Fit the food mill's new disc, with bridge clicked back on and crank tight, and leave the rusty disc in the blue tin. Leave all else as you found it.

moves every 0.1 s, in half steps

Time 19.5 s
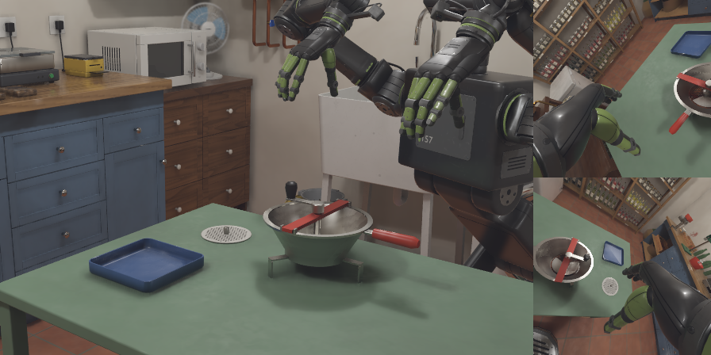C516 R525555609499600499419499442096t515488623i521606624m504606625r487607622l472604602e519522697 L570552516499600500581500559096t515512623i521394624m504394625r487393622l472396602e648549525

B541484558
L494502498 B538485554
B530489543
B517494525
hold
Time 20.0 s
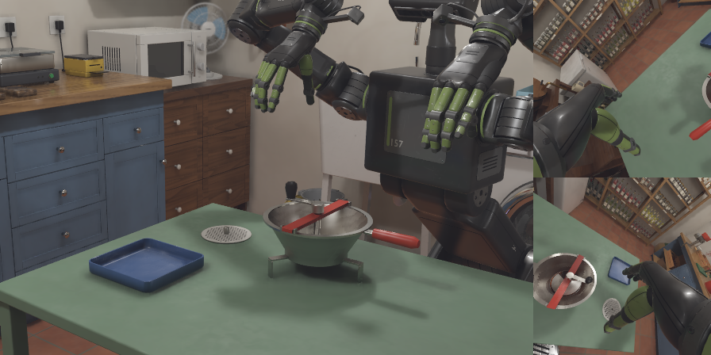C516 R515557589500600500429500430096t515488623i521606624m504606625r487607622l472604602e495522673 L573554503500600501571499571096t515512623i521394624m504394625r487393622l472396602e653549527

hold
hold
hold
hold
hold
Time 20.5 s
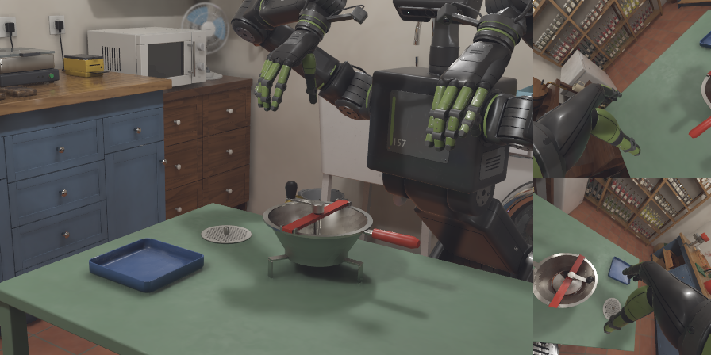C516 R516556590500600500429500430096t515488623i521606624m504606625r487607622l472604602e495522673 L574553504500600501571500570096t515512623i521394624m504394625r487393622l472396602e652549526

hold
hold
R502498504 L502496504
Lr500501500
Li501500500m501500500r500518501l500505503
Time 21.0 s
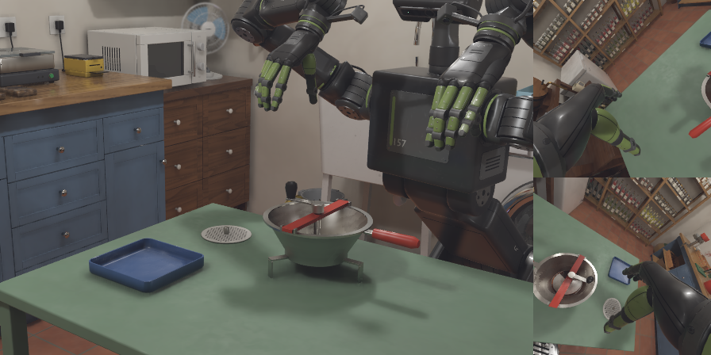C516 R516556590500600500429500430096t515488623i521606624m504606625r487607622l472604602e495522673 L574553504500600501571500570096t515512623i521394624m504394625r488394622l472396602e652549526

Li502500500r500547490l503533506
Li502500500m502500500r502563461l507560489
Lr503545449l507558460
Lr502519457l502530455
Ll501506469
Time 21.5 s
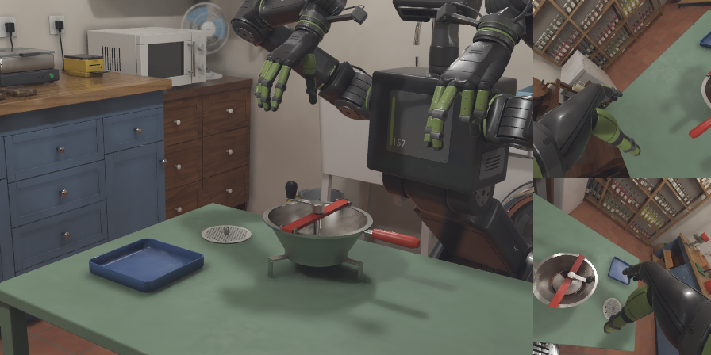C516 R516556590500600500429500430096t515488623i521606624m504606625r487607622l472604602e495522673 L574553504500600501571500570096t515512623i523394624m506394625r490460570l478462567e652549526

Lr500500494l500498490
Lr500500498l501500496
Rr500499500
Ri501500500m501500500r500482501l500495503 Lr500500499
Ri502500500r501452490l503467506
Rm502500500r502437461l507440489 Ll500500499
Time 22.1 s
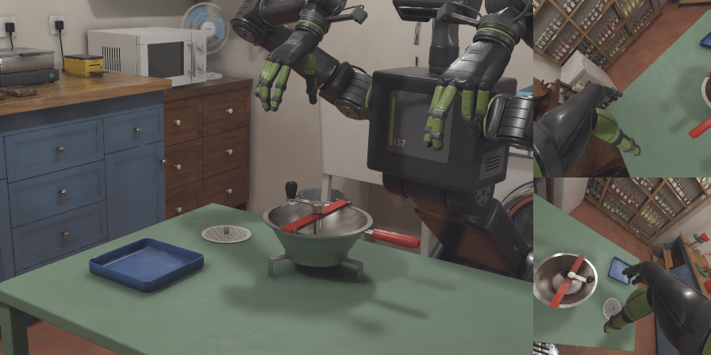C516 R516556590500600500429500430096t515488623i522605624m505606625r488585622l472595607e495522673 L574553504500600501571500570096t515512623i523394624m506394625r490460566l479461560e652549526

Ri502500500r502456449l507442460
Rr501482459l502470454
Rr501498483l500494469
Rl501501489
Rt500504501i500494501m500495500r500500496l501500496 L500498504t500496501i501506501m500505500
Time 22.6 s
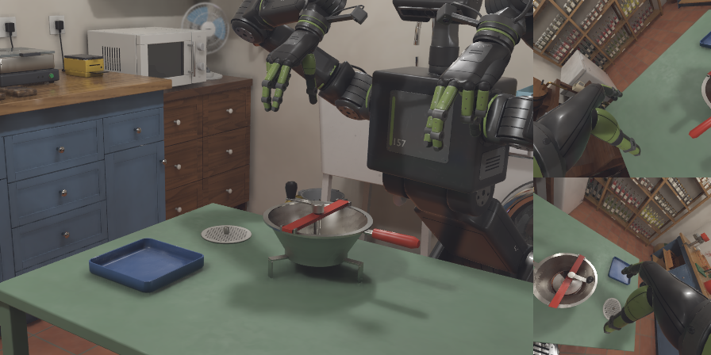C516 R516556590500600500429500430096t515488623i524605624m506606625r490540570l478539562e495522673 L574553504500600501571500570096t515512623i523394624m506394625r490460566l478461560e652549526

R502502504498496500500t500512501i500485501m500488500r500500496 L493502512t500488501i501515501m500512500
R504508504496492500500t500511501i500486501m500488500 L483508523500498500500t500489501i500514501m500512500
R508516506492488502500t500513500i500489500m500488500 L470516541500496500500t500487500i500511500m500512500
R512522509488482503500t500512500i500489500m500488500 L460522554500496500500t500488500i500509500m500512500
R514528511486478503500t500513500i500489500m500488500 L449528568500494500500t500494500i500504500m500510500
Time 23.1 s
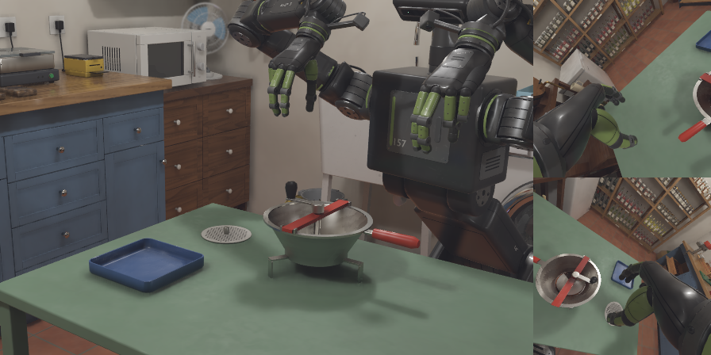C516 R518560590498600494436494424069t515504624i524587626m506589625r490540566l479539560e492526676 L568557511500600501569500572069t515496624i524413626m506411625r490460566l478461560e649550526

R516534511484474501500t500513500i500489500m500488500 L443532578500494500500t500494500i500504500m500505500
R516536511482472501500t500503500i500499500m500499500 L438534579500494500500t500496500i500501500m500501500e446492498
R516536511482472503500t501514499i499494499m500494499r500501498l500501499 L438536579500494500500t500488500i500506500m500504500r500499498l501499498e440486501
R518536511484472503500t500503500i500497500m500495500r500500499l500501500 L440534579498492500500t500497500i500501500m500502500r500499500l501500500
R520536509484472503500t500503500m500495500 L442534580500492500500t500501500m500501500
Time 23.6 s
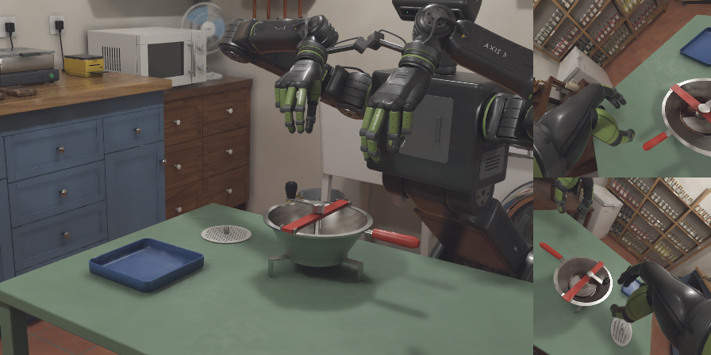C516 R522570592499598478458480412041t516520624i523575625m506578625r490540565l478539559e487537686 L551567532500600500564500577051t515485624i524419626m506418625r490459565l479461559e633547525

R518538507482472503500t500505500i500496500m500497500 L440534579500494500500r500500501l500500501
R518540507482472503500t499499500i500500499m500499500r500500501 L441534577500494500500
R518546505482470503500i500501500 L441536577500494500500
R518550503484472503500 L443538576500494500500e423484529
R518554497486476501500e493544520 L453542564500494500500e439478529
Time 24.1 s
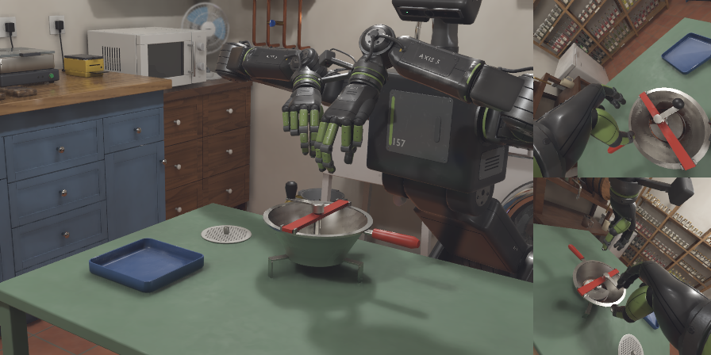C516 R526582592504593463483464408041t515519624i524575625m506575625r490540566l478540560e483551695 L534578553501600500559500580057t515489624i524417626m506418625r490459566l479461560e610545531

R516554491488482501500 L466542551500496502500e451492524
R513544489494490502500 L481538529500498502500
R509530488498496500500 L493530512
R504514492 L500514502
hold
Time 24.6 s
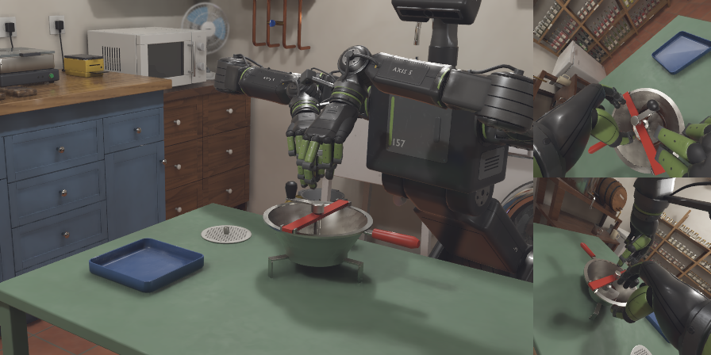C516 R529593589507591459492459409042t515518624i524575626m506575625r490540566l478540560e482559694 L528587560500600500558500582057t515489624i524417626m506418625r490459566l479461560e603546534

L504498502
hold
hold
hold
R502496498
L504496498
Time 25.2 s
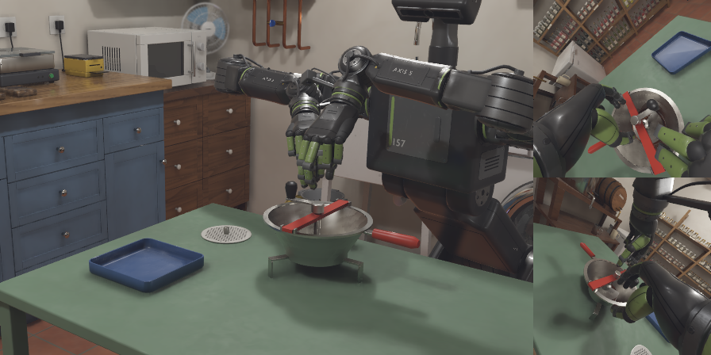C516 R529593589507591459492459409042t515518624i524575626m506575625r490540566l478540560e482558694 L529587561500600500558500582057t515489624i524417626m506418625r490459566l479461560e603546534

R504496500
hold
hold
hold
R504508496t500505500i500495500m500495500 L502508502t500495500i500505500m500505500
R504520492 L502518502
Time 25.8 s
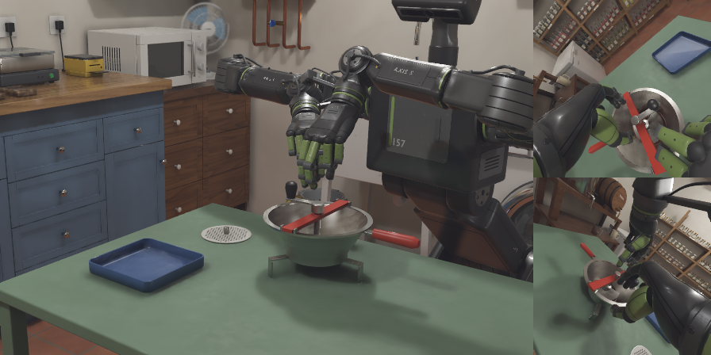C516 R529593589507591459492459409040t515519624i524574626m506574625r490540566l478540560e482559693 L529587560500600500558500582055t515488624i524418626m506418625r490459566l479461560e603546534

R505532488i500494500m500495500 L502530500t500495500m500505500
R505540486t500504500i500494500m500495500 L502536500t500496500i500505500m500505500
R505540486t500504500i500494500m500495500 L502538500t500496500i500505500m500505500
R505534486t500504500i500494500m500495500 L502532500t500496500i500506500m500505500
R505528488t500504500i500494500m500495500 L504526500t500496500i500506500m500505500
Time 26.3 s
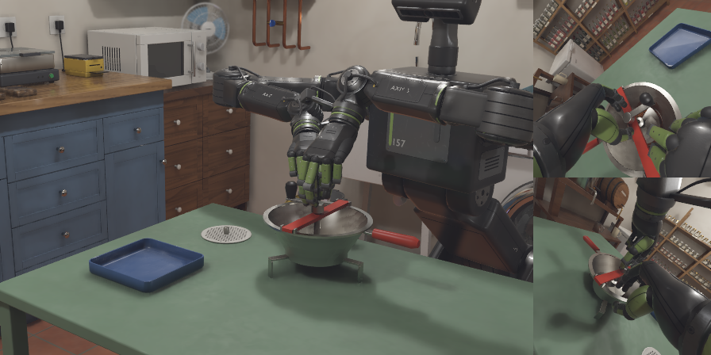C516 R529603585507591459492459409024t515526624i524565626m506566625r490540566l478540560e481566688 L529597561500600500558500582040t515481624i524426626m506427625r490459566l479461560e602552533

R504520490t500504500i500494500m500495500 L504518500t500496500i500506500m500505500
R504510494t500504500i500494500m500495500 L502510502t500496500i500506500m500505500
Rt500504500i500494500m500495500 Lt500496500i500506500m500505500
Rt500505500i500494500m500495500 Lt500495500i500506500m500505500
Rt500505500i500493500m500495500 Lt499495500i500506500m500505500
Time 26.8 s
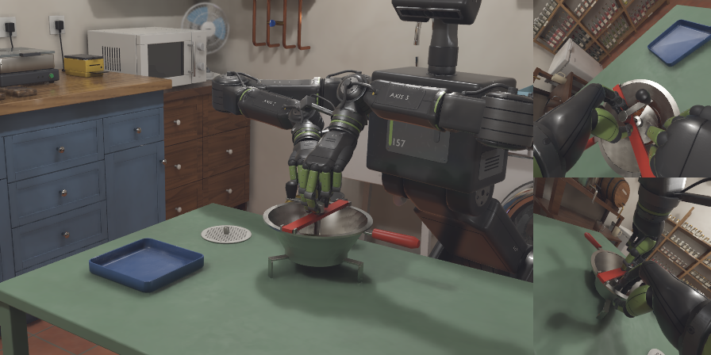C516 R530607584507591459492459409011t515532624i524557626m506558626r490540566l478540560e481568686 L529600561500600500558500582026t516475625i524435626m506434626r490459566l479461560e602553532

Rt500505500i500499499m501500500 Lt499495500i500502500m500505500
Rt500505500 Lt500495500m500500499
Rt500504499i499493498m500497499 Lt500495500
Rt501511496i497487497m499491497r500500498l501500498 Lt500495500
Rt502519492i496483495m499487494r500500497 Lt501493498i499507498m500507498r500500499l500500499
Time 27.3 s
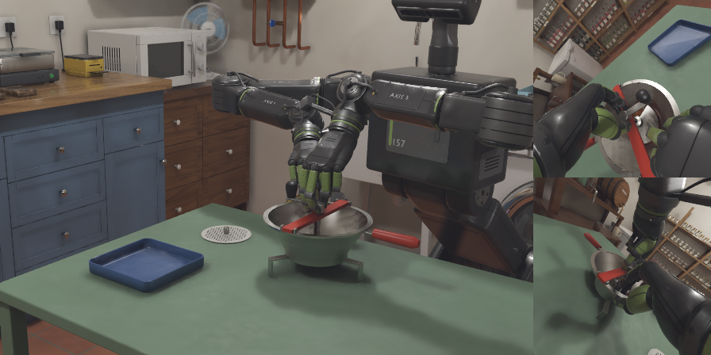C516 R530606584507591459492459409005t515536624i525555627m506557626r490540566l479540559e481568686 L529600561500600500558500582019t515469625i524436626m506435625r490459566l479461560e602553532

Rt503523490i495483493m499487493l501500497 Lt502485495i498512497m500511497r500500497l500500497
R502500502m499489494r500500497 L502496500t502484494i498512496
R502504502r500500497l500500498 L502484500t501483494m500509497r500500497l501499497
R502508502m499490495r500500497l500500498e500500498 L504472500502500502500r500500497l501499498
R500510502r500500497l500500498 L506466498506500508500t502480493m500509496l501499498
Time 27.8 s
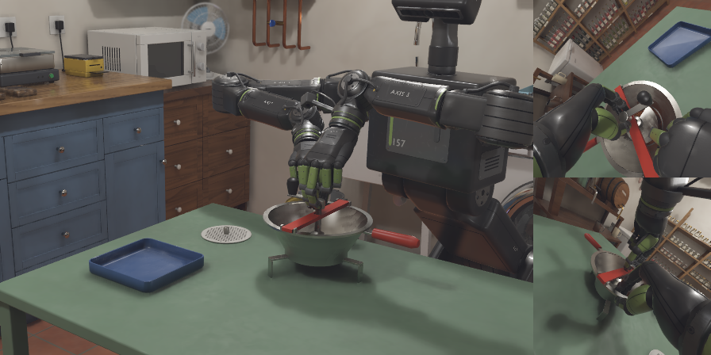C516 R530607584507590458492458409002t514537624i523554626m506555625r490540561l479540555e481568686 L529597561500600500558500582016t515469624i524439625m506438625r490460562l479460556e603552532

R500514502 L510470494509500514500t502478492i498511496m499510496r500500497l500500498
Rr500501497l500501498 L514476491515500521500t503476491i498512496m499512495l500500498
L517484489519500525500r500499497l500500498e561514475
L519492487519500527500i498513496r500499497l500499498
Rt503521491r500501498l500501498 L517498489519500527500l500499498
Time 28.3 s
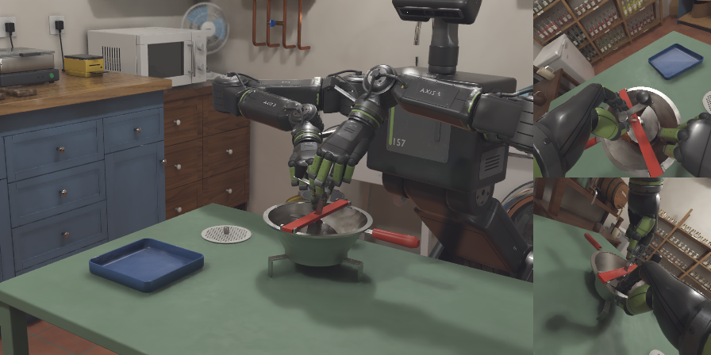C516 R530607583507590457492458410002t515538623i523554627m506555624r490541558l478541553e481569686 L531592559480597514558500582015t515469624i524439626m506438625r490459558l479459553e616555527

L514502491517500525500
L514502493515500521500t502476491r499499499l500499499
Rr499502499 L510502494511500515500
L506502496508500508500
L504500500
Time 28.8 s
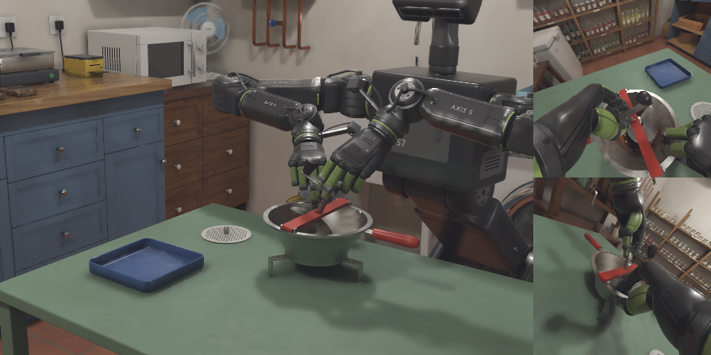C516 R530607583506590457492458410002t515538623i523554627m506555624r490543556l478542551e481569686 L533593557464590525558500582015t515469624i524439626m506438625r490458556l478458551e628563523

hold
L502498500
hold
Rt502516494i498488495m499492497
R502508502t501505498i500496498m500497499 L500496502498500496500
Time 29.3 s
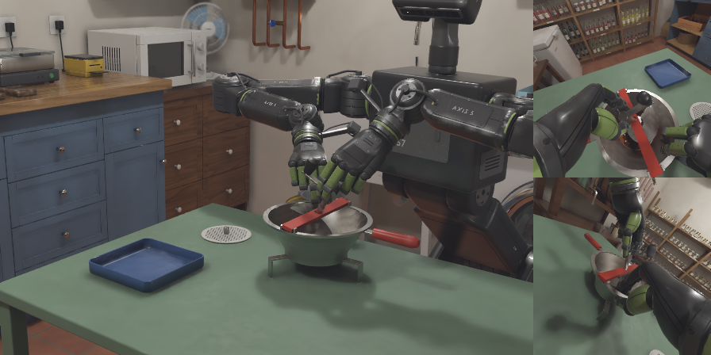C516 R530607583506590457492458410002t515538623i523554626m506555624r490543556l478542551e481569686 L534593557464590525558500582015t515469624i525439626m506438625r490458556l478458551e628563523

R502506502t500499500i500501500m500501500 L498492504494500492500
R500502502t500497500i500503500m500503500 L494488506489500485500
R502494504t500495500i500504500m500504500 L490484510485500481500
R502482508t500482501i500519499m500517500r500498504l501498502 L485482511481500475500
R499472512t500485501i499519499m500518500r500499504l501497503 L483478513479500473500
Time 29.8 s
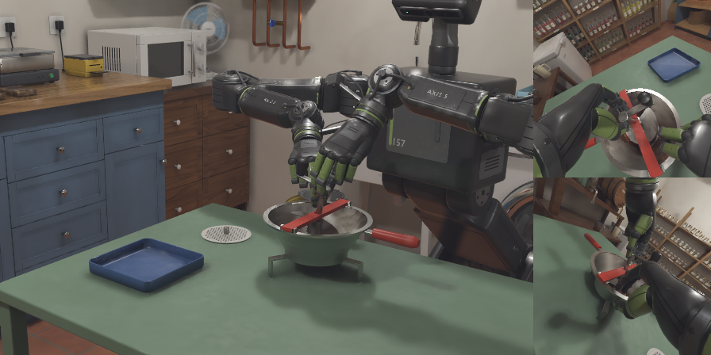C516 R530605584507591459492459409025t515527624i524567626m507567625r490542558l478541552e481567687 L531591559481597513558500582015t515469624i524439626m506438625r490458556l478458551e617556526

R499462516i500514499m500512500r500498507l501498505 L483466513479500473500
R499456514502502500500i500504499 L487456511481500473500
R500460500510508500500i501499500m500499500r500500504l500500503 L502434500487500483500e475444527
R501470486516514499500r500500502e502450456 L519418483494500494500e516452509
R503480472522518499500t501500500r500500502l500500502 L546438454e553478486
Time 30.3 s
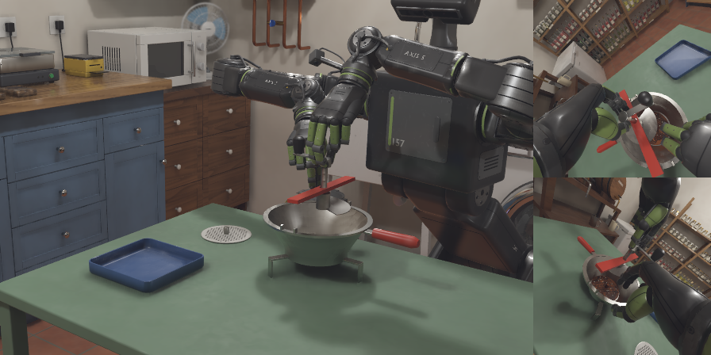C516 R529596585505594466485467407039t514520624i524574626m507574625r490541564l478539557e481558685 L532576557497600502558500582015t515469624i524439626m506438625r490458556l478458551e607542533

R502488462524520501500 L567472433e581504470
R502492458526520501500r500500502l501500502 L575490423e595518468
R500492460526522499500 L577496425e597522474
R500494462524522499500 L575496429e597524480
R500500458524520501500 L573494429e595524488
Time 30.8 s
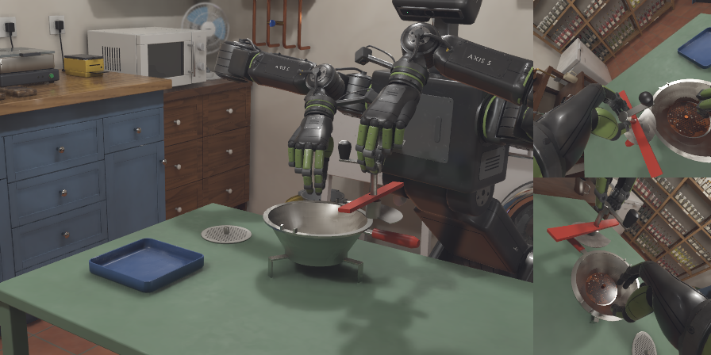C516 R529595574501599489466490407039t515520624i524574626m507574625r490541566l479539559e485546663 L552574537497600502558500582015t515469624i524439626m506438625r490458556l478458551e632546526

R500512454522518501500 L565496435e586524494
R500524452516514501500 L556496444
R498536456508508500500 L540496462
R498540464 L525496477
R497532474 L510494492
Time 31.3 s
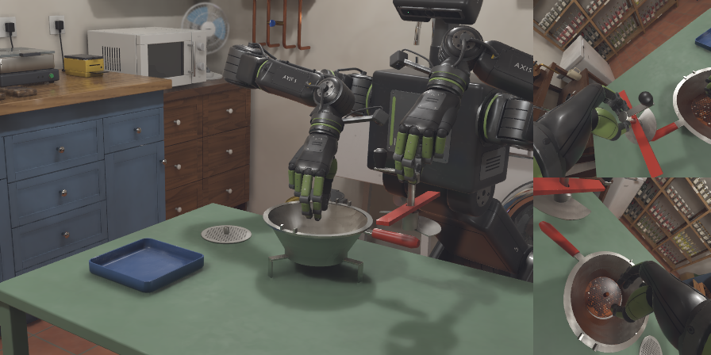C516 R528604562500600500458500409039t515520624i524574626m507574625r490541566l479539559e491547647 L564574525497600502558500582015t515469624i524439626m506438625r490458556l478458551e649551525

R499522486
R500510494
R500502500500500500500
L502496502
hold
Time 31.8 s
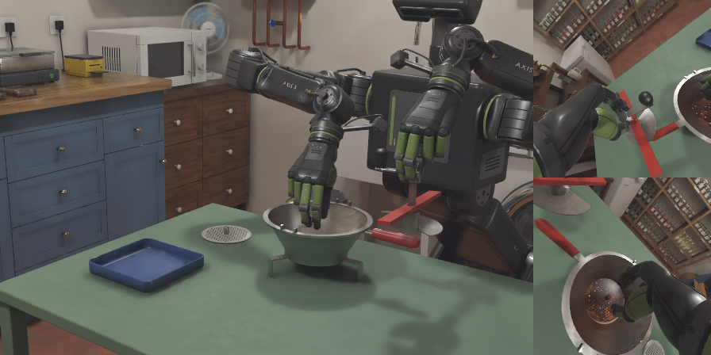C516 R528606561500600500458500409039t515520624i524574626m507574625r490541566l479539559e491549644 L564574525497600502558500582015t515469624i525439626m506438625r490458556l478458551e650551525

hold
hold
L498496506
R498496506
L498496506i497513495m500511496r500499499
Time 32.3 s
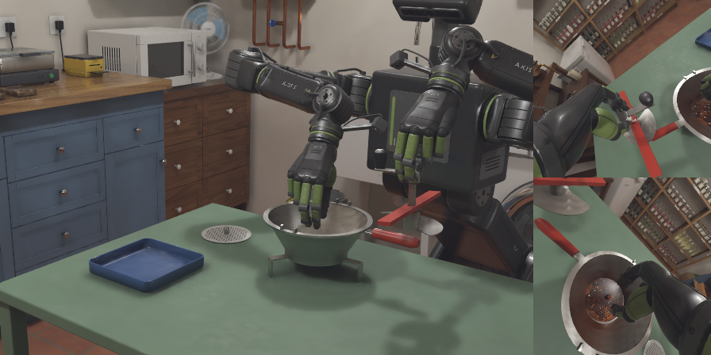C516 R528606561500600500458500409039t515520624i524574626m507574625r490541566l479539559e491549645 L564574525497600502558500582015t515469624i525439626m505438625r490458556l478458551e649551525

hold
hold
hold
R502500502t500501500i500498500m500499500
R502512500t500505500i500494500m500496500
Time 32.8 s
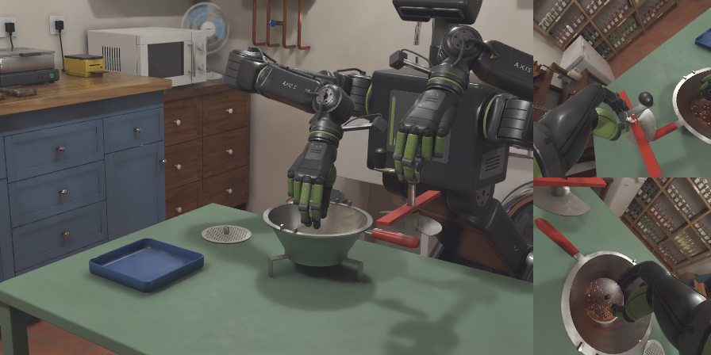C516 R528606561500600500458500409038t515520624i524573626m507573625r490541566l479539559e491549645 L564574525497600502558500582015t514468624i524439626m506438626r490457556l478458551e649551525

R500528500m500496500
R500540498t500505500i500494500m500496500
R502546498t500504500i500494500m500496500
R502542500t500504500i500494500m500496500e500520492
R500530502t500504500i500494500m500496500
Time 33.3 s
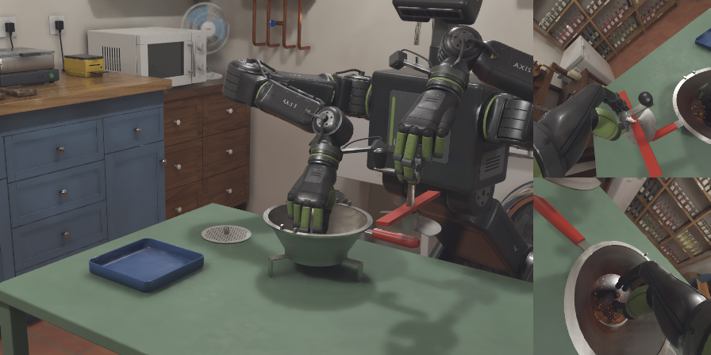C516 R528618560500600500458500409023t515527624i524563626m506567625r490541566l479539559e491555643 L564574525497600502558500582015t514468624i524439626m506438626r490457556l478458551e649551525

R500514504t500504500i500494499m500496500
Rt500504500i500494499m500496500
Rt500504500i500494500m500496500
Rt500505500m500496500
Rt499505500i500499500m500496500
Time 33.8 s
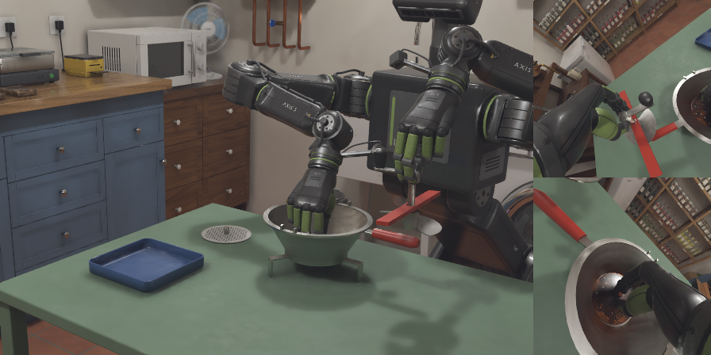C516 R528619560500600500458500409010t516533624i524556626m506561625r490541566l479539559e491556642 L564574525497600502558500582015t514468624i524439626m506438626r490457556l478458551e649551525

Rt499505500i500501500m500496500
Rt500505500m500495500 Lt504476491
Rt500499500m500495500
Rt500502499i499498499m500500499
Rt500507498i499496499m500498499r500500498l500500499
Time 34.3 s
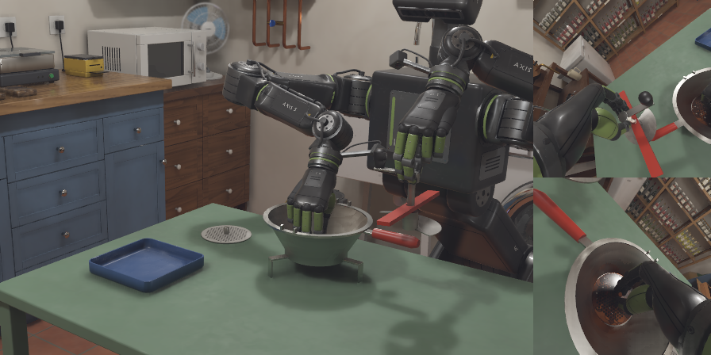C516 R528619560500600500458500409006t515535625i524556625m507557625r490541566l479539559e491556642 L564574525497600502558500582015t515469624i524439626m506438626r490457556l478458551e649551525

Rt501510497i499495498m500499498r500500497l500500497
Rt500507498i499497499
R500494502t501507498i499496499m499497499r500500497l501500497
R500482502r500500497l501501498
R500466502l501501498
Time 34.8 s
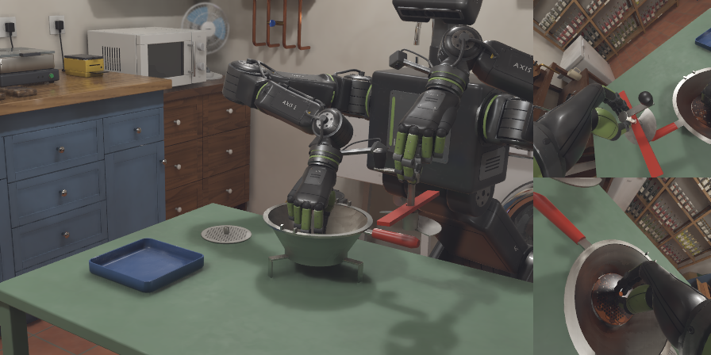C516 R528617560500600500458500409004t515538624i524555626m506558625r490541562l479539555e491555643 L564574525497600502558500582015t515469624i524439626m506438626r490457556l478458551e649552525

R500442504r500500497l500501498
R500422506m500497498l500500498
R494410506t500507497m500496498r500501497l500501498e505450514
R480410503t500508497i499496498l500501498e503452520
R446434500t500509497i499495498r500501498
